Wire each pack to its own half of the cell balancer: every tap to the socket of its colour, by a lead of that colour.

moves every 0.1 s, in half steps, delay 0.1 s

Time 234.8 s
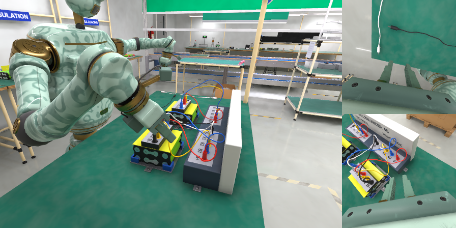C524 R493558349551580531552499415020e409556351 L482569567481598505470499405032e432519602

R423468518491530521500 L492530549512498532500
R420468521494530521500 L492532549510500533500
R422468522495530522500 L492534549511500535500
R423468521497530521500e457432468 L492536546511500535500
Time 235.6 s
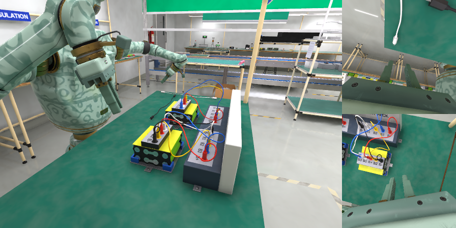C524 R460545358530595502509499400020e386532335 L479585587435574518474500404032e448524596

R406486522503528521500 L497528518
R412504520503520516500 L498516510
R426520518503512510500
R449526514502506506500
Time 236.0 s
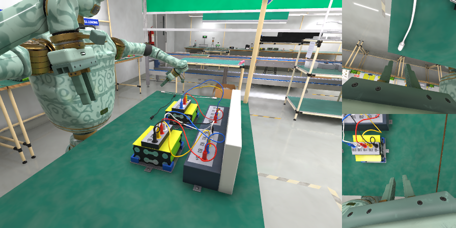C524 R441542362517598497490499401020e374521333 L478592592432570519473500404032e450527595

R470526508
R485516505
hold
L500500500
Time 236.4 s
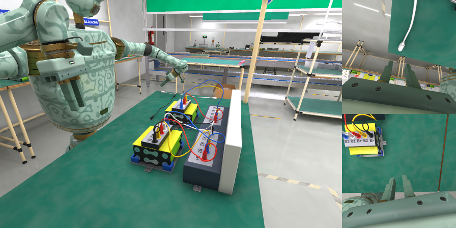C524 R433547364515599498487500401020e366521334 L478592593432571519473500404032e450527595

hold
L500502500500500500491
L504516502500502500500
L505530503500506500500
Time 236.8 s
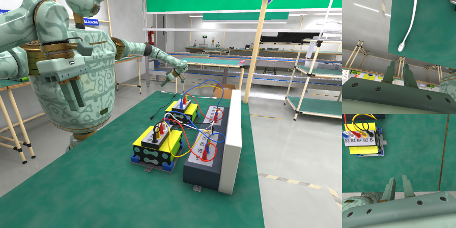C524 R433547364515599498487500401020e366521334 L478593593432571519473500404023e450527595

R500500500 L505540503500508500500
L504544502502506499500
L503538500
L500530500500502500500
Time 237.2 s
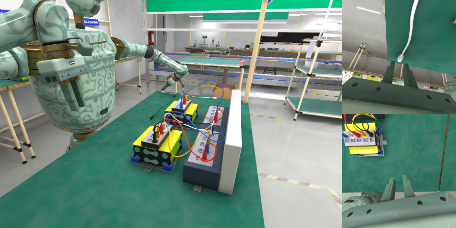C524 R433547364515599498487500401020e366521334 L480602593433570523468500405023e453530593

L500522500
L498512501
L500506500
L500506500499500498477
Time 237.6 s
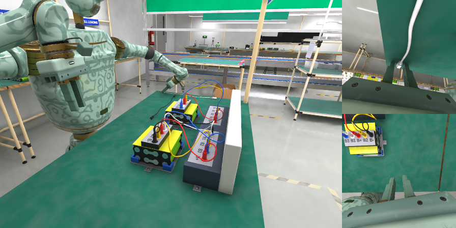C524 R433547364515599498487500401020e366521334 L480605593433570523468500405023e454533592

hold
hold
hold
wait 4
L499480498
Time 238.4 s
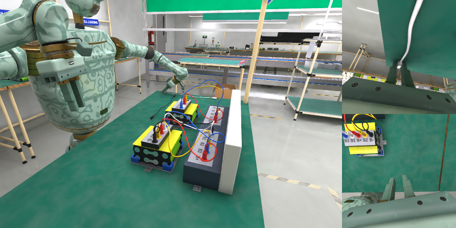C524 R433547364515599498487500401020e366521334 L480605593433570523468500405012e454533592

L500450494
L501420486499500496500
L502406469498500491500
L507406449495500485500
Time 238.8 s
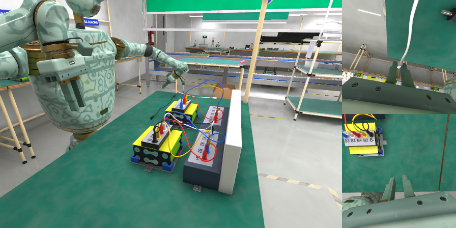C524 R433547364515599498487500401020e366521334 L480593591435573523467500405012e451528594

L511418433493500480500
L513434420491498474500
L514444412487498469500
L514456406487500466500
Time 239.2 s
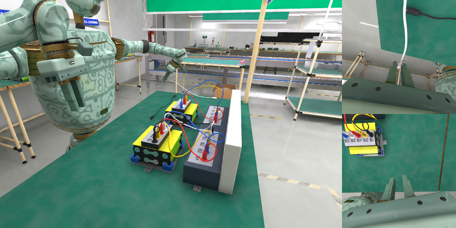C524 R433547364515599498487500401020e366521334 L483577575450584518468501405012e446522597

L515464403487500464500
L518470401486500465500
L518476401486500465500
L518480398484500463500
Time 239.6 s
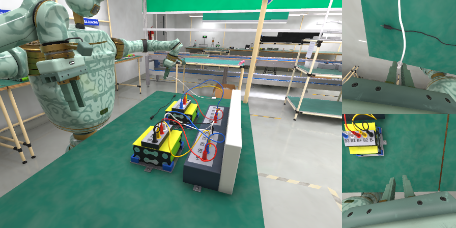C524 R433547364515599498487500401020e366521334 L486569554474596510467501405012e446521597

L516482399484500463500
L516484399486500465500e531498487
L517486396486500462500
L518486395486500462500
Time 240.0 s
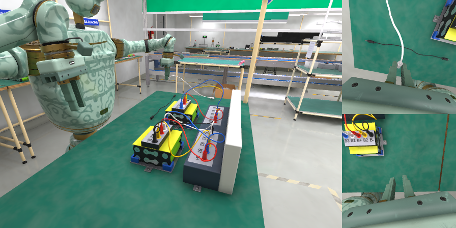C524 R433547365515599498487500401020e366521334 L490566533501600501468501405012e452521594

L515486398486500465500
L517484396484502463500
L518486398486502462500
L517486396487500464500
